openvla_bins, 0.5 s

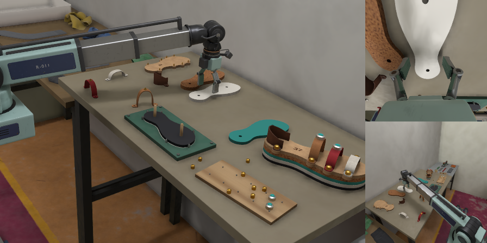R 99 -138 1844, -7 87 48, 64 41 -65, 75. Base. Camera 795, 7 -87 -48

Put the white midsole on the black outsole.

127 142 135 128 129 126 200 128 128 128
